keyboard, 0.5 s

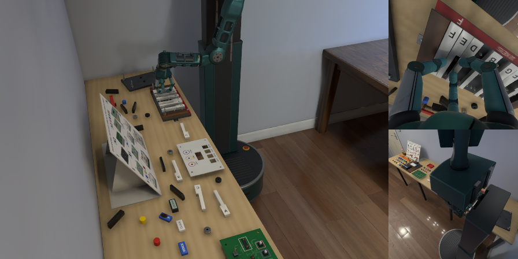R -201 907 1683, -4 99 11, 30 12 -95, 29, tips 0 -24 152, 19 11 151, -19 11 151. Base. Camera 954, -2 58 82, 100 3 0

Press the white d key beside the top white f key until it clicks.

> d2 r24 s5 q1 z6 index 1 1 1 middle -1 1 1
